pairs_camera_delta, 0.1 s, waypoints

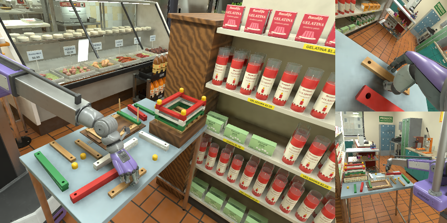R -149 265 780, -9 86 50, 76 39 -52, 34, tips 16 23 122, 24 72 123, 7 72 123, -8 31 78, -18 32 71. Base. Camera 656, 9 -86 -50

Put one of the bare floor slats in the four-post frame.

position x=-1 y=+6 z=+4 rotation rx=+0.3 ry=-0.2 rz=-0.7 grip=-5 thumb thumb_x=+0 thumb_y=+4 thumb_z=+0 index index_x=+0 index_y=-2 index_z=+0 middle middle_x=-1 middle_y=-4 middle_z=+0 ring ring_x=+0 ring_y=+0 ring_z=-1 little little_x=+0 little_y=+0 little_z=+0 | base forward=+0 left=+1 turn_left=+0.0
